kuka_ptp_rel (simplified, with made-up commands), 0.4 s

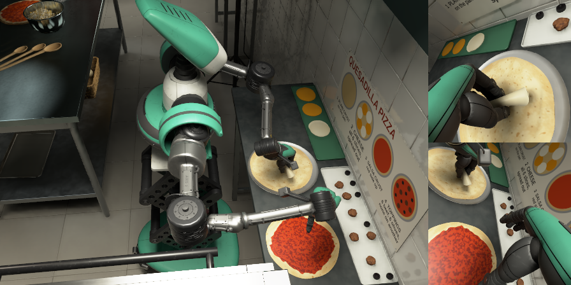R joints 76 100 -68 104 126 -72 -59, 380 -416 177, 2 2 -100, 51 86 2, 96, tips 15 -12 123, 21 106 124, 4 106 125, -13 107 122, -28 104 102. L joints 82 -13 -96 87 53 -116 136, 362 -143 52, 3 1 -100, -77 -64 -3, 4, tips 16 -37 125, 21 -56 126, 4 -55 126, -10 -40 64, -22 -39 57. Torso joints 306. Base. Camera 32 -1015 1162, 6 68 -73, 100 -9 -1

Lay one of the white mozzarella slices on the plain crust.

R: PTP_REL {A1 0.13, A2 0.02, A3 0.20, A4 0.01, A5 0.02, A6 -0.22, A7 0.15}
L: PTP_REL {A1 -2.75, A2 -3.21, A3 -2.20, A4 -1.42, A5 -1.27, A6 0.23, A7 2.15}
L: GRIP(1.2)
SET_torso({t1 -1.6})
